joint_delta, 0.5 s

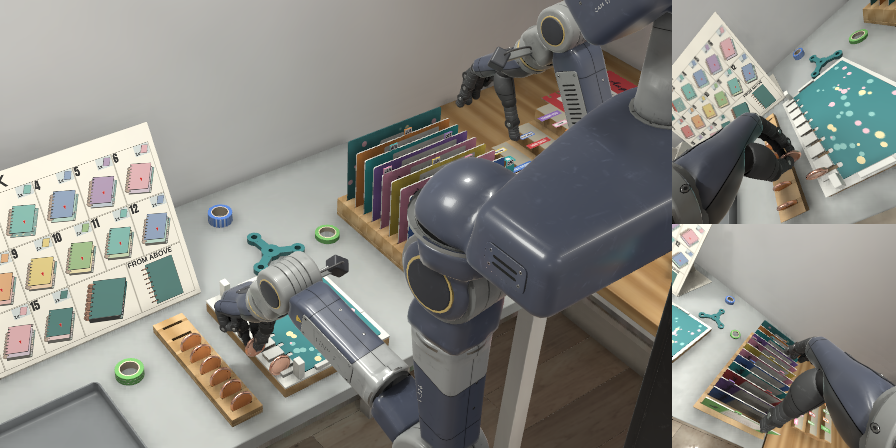R joints 13 37 -10 115 9 -115 3, 481 -220 1127, 0 0 -100, 100 0 0, 96, tips 15 -12 123, 21 106 124, 4 106 125, -13 107 122, -28 104 102. L joints 6 3 -1 98 3 -64 -6, 482 219 881, 1 0 -100, -100 1 -1, 0, tips 15 -39 124, 24 -54 125, 7 -53 125, -10 -42 56, -22 -41 51. Torso joints 692. Base. Camera -526 851 2049, 62 -48 -62, -59 -81 3

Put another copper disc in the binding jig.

L475473478501470524550500t502483494i498508497m498509496r500500500l501501500 B500500500
